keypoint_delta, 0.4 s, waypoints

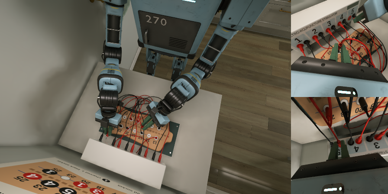R -220 712 64, -20 77 -60, 95 0 -32, 10. L -38 684 89, -66 57 -49, -45 23 87, 11. Base. Camera 836, -4 94 33, 100 5 0

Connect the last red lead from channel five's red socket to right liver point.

R497514493511499495491499502 L456531477493502524483516541 B500500500
